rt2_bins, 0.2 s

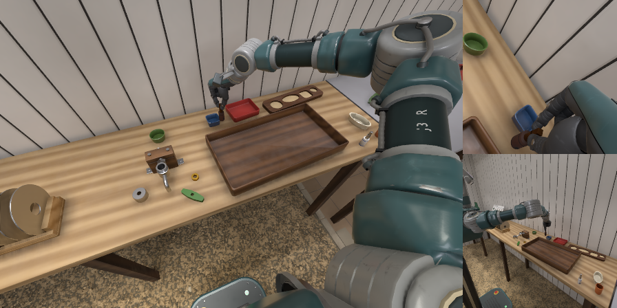R 657 -191 149, -1 0 -100, 89 46 -1, 0, tips 15 36 124, 16 55 126, 6 45 64, -10 42 58, -22 41 52. Base. Head -21 52. Camera 124 -31 579, 57 -22 -79, -36 -93 0

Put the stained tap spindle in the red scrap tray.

0 147 95 120 128 128 90 255 128 128 128 128 128 128 128 128 128 128 128 128 128 128 128 128 128 128 128 128
